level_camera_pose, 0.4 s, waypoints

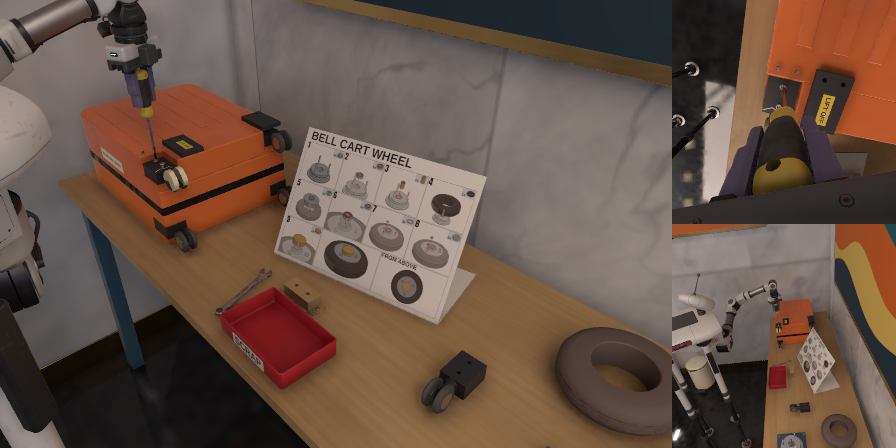R -410 400 1103, 1 100 0, 37 0 93, 33. Base. Camera 745, 0 55 84, 100 0 0
R397600526501600500537500593033 B500500500

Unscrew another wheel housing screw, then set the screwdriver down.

R397600525501600500598499518000
